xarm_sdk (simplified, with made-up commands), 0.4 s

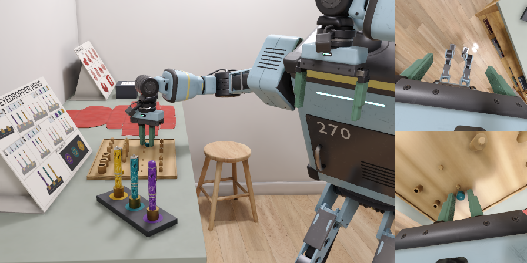R 248 -681 24, 1 0 -100, 40 -92 1, 26. L 363 41 326, 0 0 -100, 0 -100 0, 110. Base. Camera 1083 393 526, -68 -66 -32, -71 71 2
right.set_servo_cartesian([247.6, -681.3, 23.6, 179.7, -0.5, 23.5])
right.set_gripper_position(204)
left.set_servo_cartesian([363.4, 41.5, 326.0, 180.0, 0.0, 0.0])
left.set_gripper_position(850)
base.move(0.0, 0.0, 0.0)

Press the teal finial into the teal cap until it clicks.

right.set_servo_cartesian([247.5, -681.3, 23.8, 179.7, -0.6, 23.5])
right.set_gripper_position(3)
